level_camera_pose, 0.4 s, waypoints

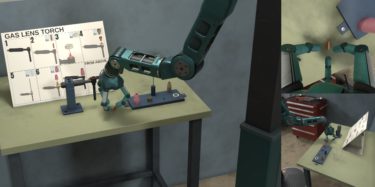R -129 895 1598, 0 100 0, 61 0 -80, 35, tips 0 -31 138, 20 11 136, -21 12 137. Base. Camera 1771, -1 46 89, 100 2 0
R468724649500600500561500420035t500500500i500500500m500500500 B500500500

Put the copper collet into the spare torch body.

R468725649500600500561500420024t500510499i497498500m504498500
